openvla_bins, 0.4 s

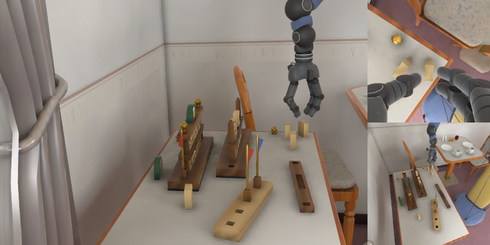R 425 -42 1588, 7 95 30, 95 -16 28, 25, tips 0 -24 176, 15 23 179, -15 23 179. Base. Camera 541, -5 -95 -29

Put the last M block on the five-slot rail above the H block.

130 133 130 128 128 128 42 128 128 128 128 128 128 128 128 128 128 128 128
